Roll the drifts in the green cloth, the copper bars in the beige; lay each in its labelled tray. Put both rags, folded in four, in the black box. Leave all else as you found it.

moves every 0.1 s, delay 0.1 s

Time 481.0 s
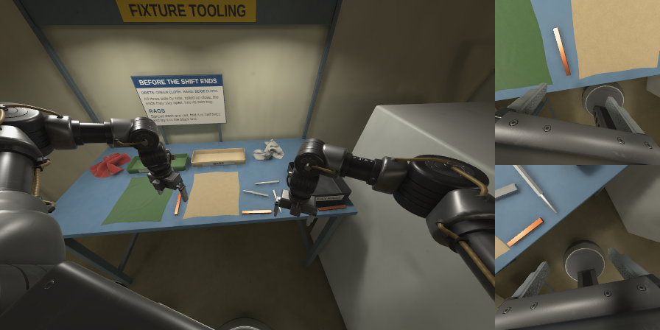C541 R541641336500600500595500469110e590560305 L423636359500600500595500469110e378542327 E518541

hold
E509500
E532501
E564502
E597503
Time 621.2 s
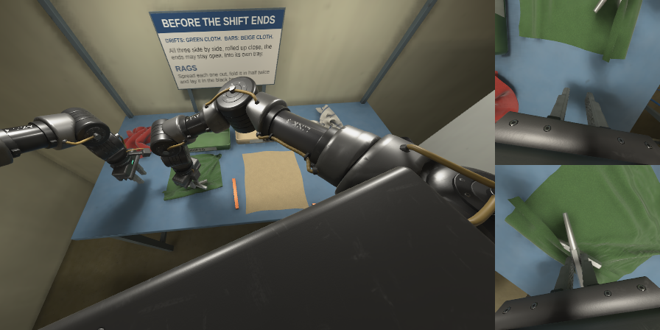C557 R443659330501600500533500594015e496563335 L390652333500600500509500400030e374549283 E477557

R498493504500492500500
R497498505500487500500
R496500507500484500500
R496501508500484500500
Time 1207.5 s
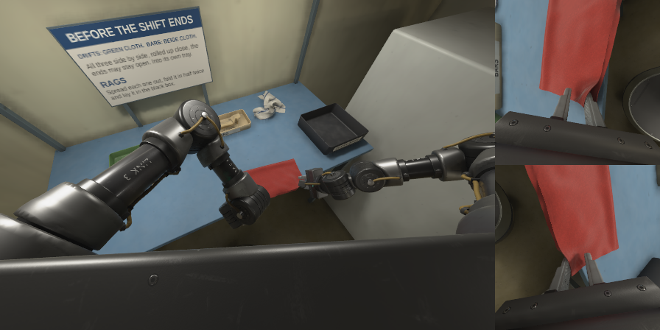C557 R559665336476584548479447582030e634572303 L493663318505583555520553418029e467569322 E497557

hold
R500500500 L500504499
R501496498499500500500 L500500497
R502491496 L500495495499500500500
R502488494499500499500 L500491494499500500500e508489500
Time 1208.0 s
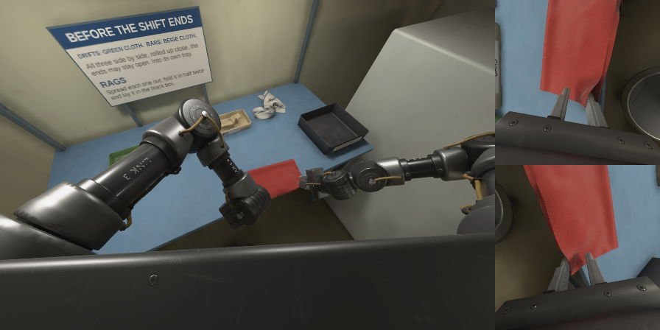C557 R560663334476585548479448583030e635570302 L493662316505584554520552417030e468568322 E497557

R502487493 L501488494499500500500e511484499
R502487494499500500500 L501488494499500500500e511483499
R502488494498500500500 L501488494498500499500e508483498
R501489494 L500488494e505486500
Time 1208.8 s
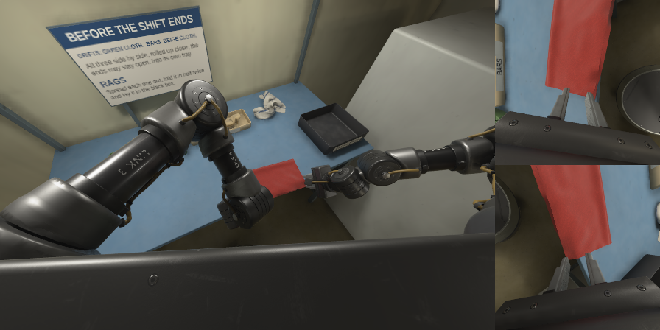C557 R561654331477586546478450584030e637564302 L494654313506586551521549415030e473558322 E497557

hold
hold
hold
R498500500 L499500499
hold
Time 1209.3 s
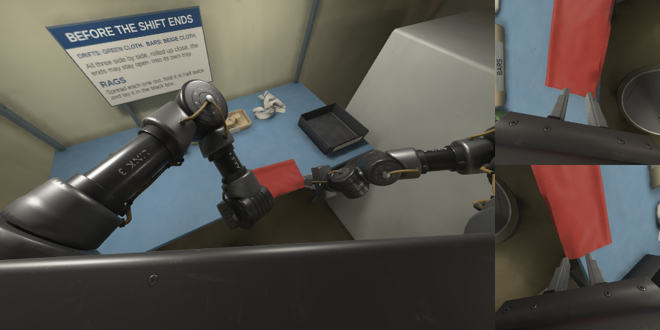C557 R561654331477586546478450584030e636564302 L494654313506586551521549415030e473558322 E497557

hold
hold
B500500496
B500500485
B500500468
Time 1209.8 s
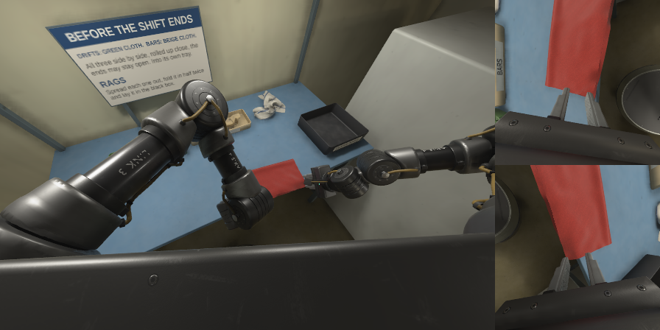C557 R561654331477586545478450584030e637564301 L494654313506586551521549415030e474558322 E497557

R502501499 L502500500 B500500453
B500500441
R502500499 B500500434
B500500431
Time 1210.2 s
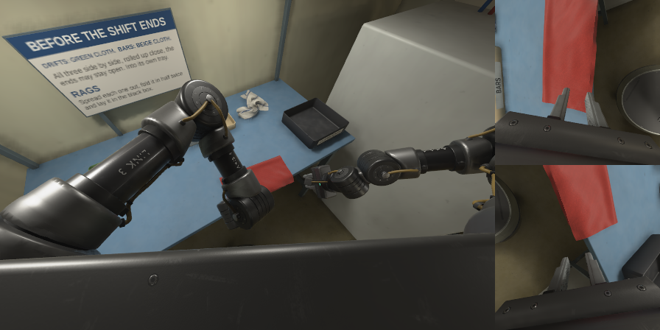C557 R561654330477586545478450584030e638564298 L494654313506586551521549415030e476558322 E497557

B501500433
B501500439
L499501500 B501500449
B500500462
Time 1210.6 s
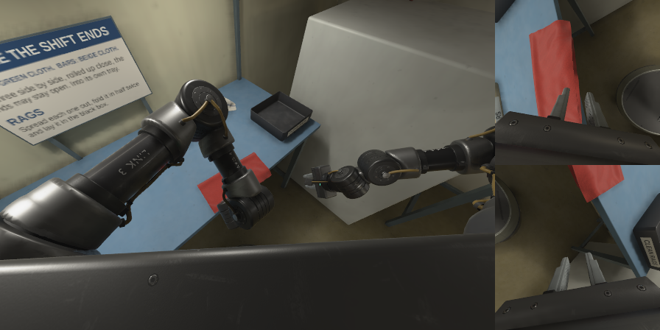C557 R561654331477586546478450584030e638564299 L494654313506586551521549415030e475558322 E497557

B500500478
R498500500
L498501500
hold
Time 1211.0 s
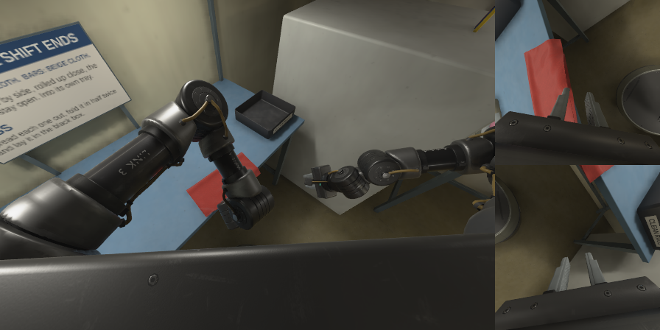C557 R561654331477586546478450584030e636564302 L494654313506586551521549415030e473558322 E497557

hold
hold
hold
hold
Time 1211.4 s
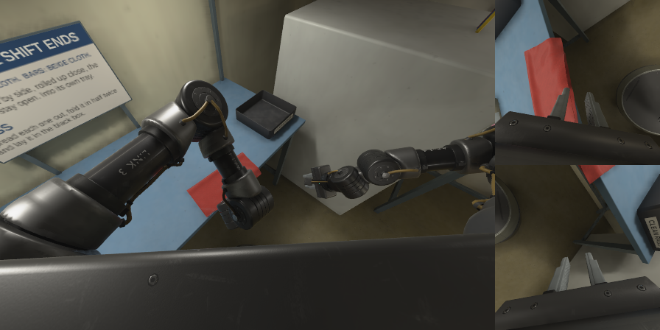C557 R561654331477586546478450584030e636564302 L494654313506586551521549415030e473558322 E497557

L499500500
hold
hold
R492501502504495502504 L496500508496504504500
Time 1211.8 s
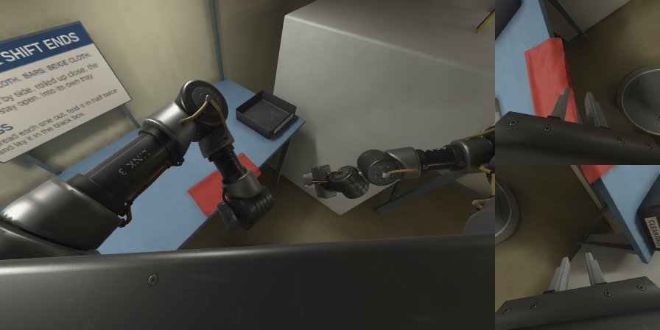C557 R561654331477586546478450584030e636564302 L494654313506586551521549415030e473558322 E497557

R485502504509489504508 L492498517491509508500
R483502505511487505500 L491497521489511509500
R483501506511487506508 L491497521489511509500
R483501505511487506500 L491497520489511509500
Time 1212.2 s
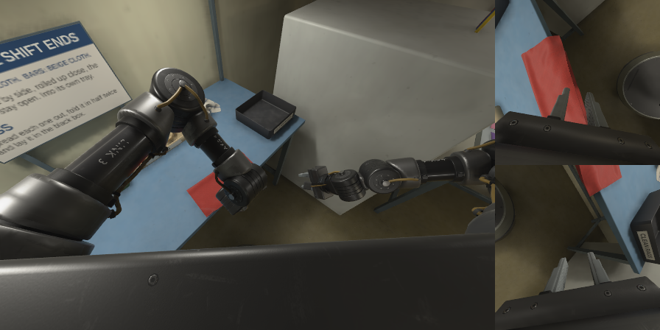C557 R555655332466579551470440574042e640572294 L491653319502592540505540408030e455553328 E497557

R483501504512488506504 L491497520489511509500
R483501504512488506500 L491497520489511509500
R483501505511487506504 L490497521490511509500
R483500505511487505500 L491497521490511508500
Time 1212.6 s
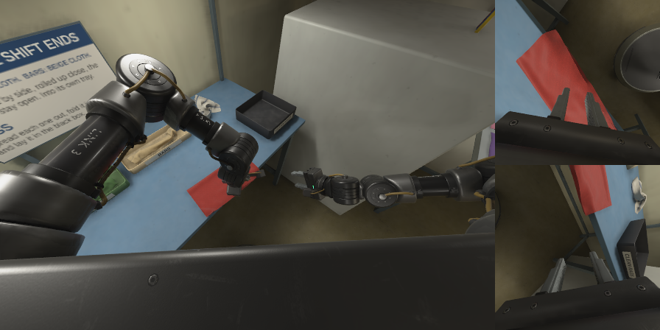C557 R548655334450567555463426557050e640579290 L487652328494597525486524404030e445549330 E497557

R483501504511488505500 L491497521490512508500
R483503504509490506500 L497500524492513504500e499492500
R484504504507493506504 L503504528495514500500e498498500
R486505504506495505500e491511506 L505506530496515498500e497502500
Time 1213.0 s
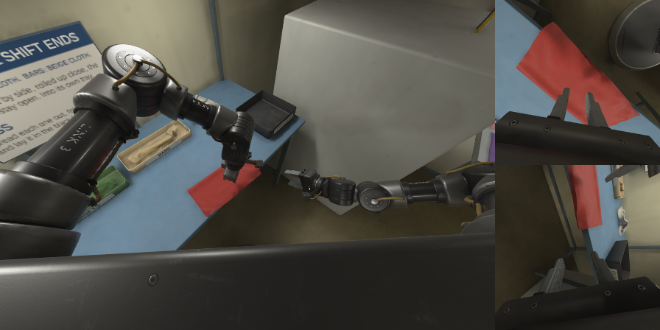C557 R541656336436555554462416539054e638584291 L485651338489598514467510406030e444546330 E497557

R485505504505495505500 L505507530496516498500
R485504505505495505500 L505506531496515498500
R485506504505495505504 L505507529496515498500
R486505504505494505500 L505506530496515497500
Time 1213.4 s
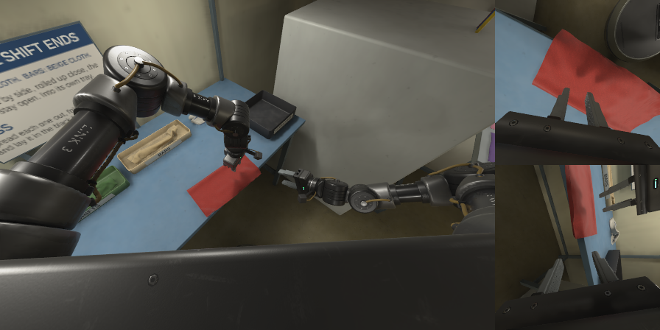C557 R535658338429546553465411530058e633589293 L487654351495599509447505415030e445548330 E497557

R486505504505494505500 L506506530496515497500
R485505504505495505500 L505506531497515498500e512514498
R486505505505495504500 L505507529497515498500e516519498
R488505504504496503500 L505508520497511499500e516521496
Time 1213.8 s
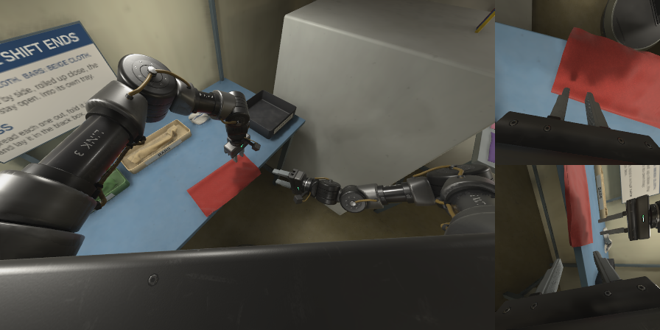C557 R528660340421536550470407520058e628594295 L489656364500600504430503429030e450554329 E497557

R491504505502497503503 L505509511498506500500
R492504504501498503500 L505511506498504500500
R493503504501498502500 L504509506498503500500
R495503502 L502506504
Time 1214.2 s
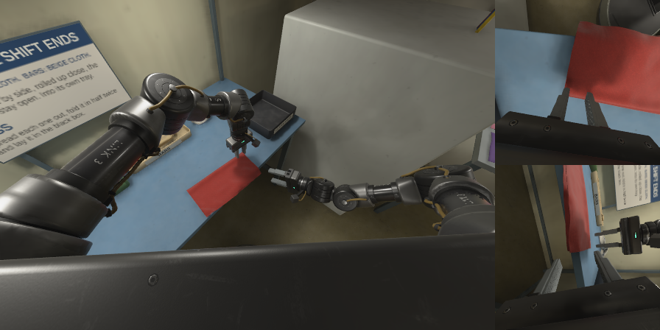C557 R524661342418531547473405516061e625597297 L491660369501600499423500436030e457561327 E497557

R498501501 L501502502
hold
hold
hold
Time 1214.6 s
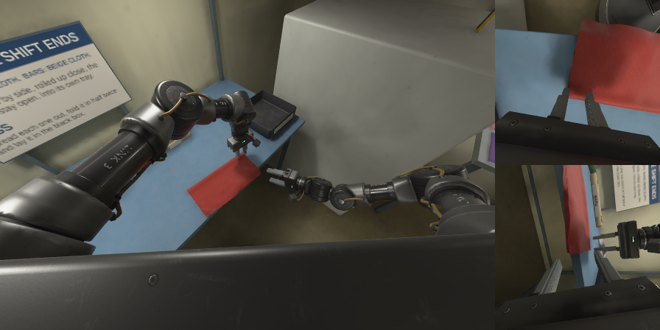C557 R523662342417531547473405516061e625597297 L492661370501600499423500436030e458561326 E497557

hold
hold
L498504501
L497507501e500511498
L496509500500499500500e499513498
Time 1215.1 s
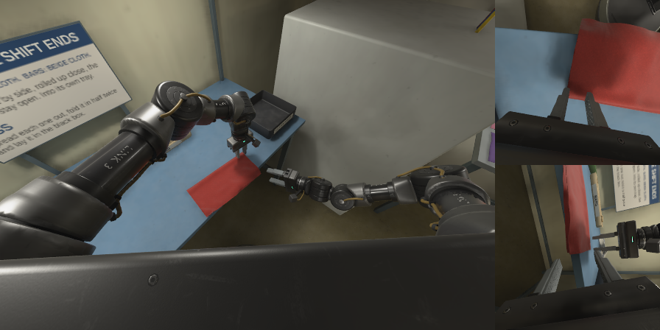C557 R524662342417531547473405516061e625597297 L491662370501600499423500436030e458563326 E497557

L496509501e499510497
L497508501500499500500e501508498
L500507500
L500507500
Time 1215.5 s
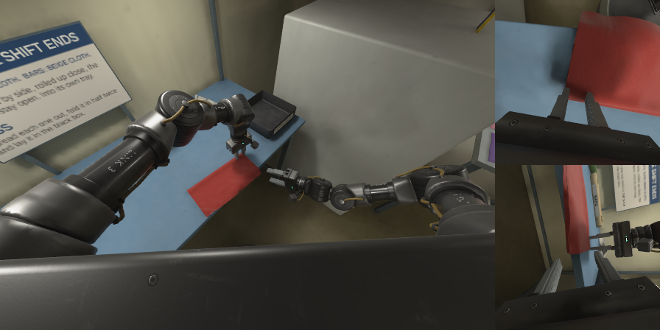C557 R524662342417531547473405516061e625597297 L490666370501600499424500435030e459567325 E497557

L500506500
hold
hold
L500505500500500500493
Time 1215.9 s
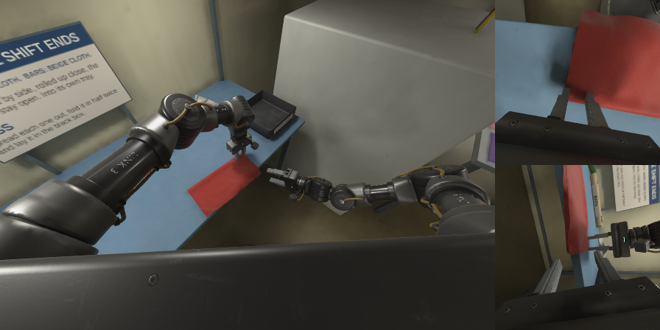C557 R524662342417531547473405515061e625597298 L490666371501600499424500435030e459568325 E497557

hold
hold
hold
hold
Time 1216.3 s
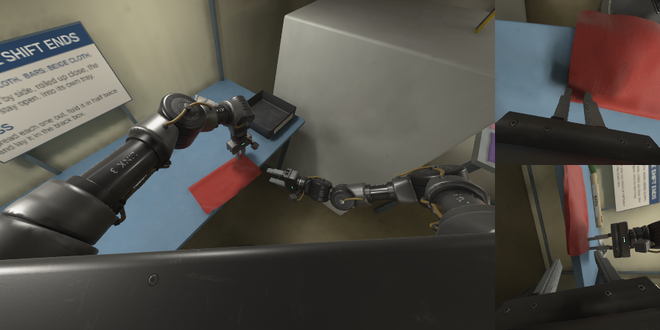C557 R523662342417531547473405515061e624597297 L491666371501600500424501435023e459568326 E497557

hold
L499504499499500500496
hold
hold
hold
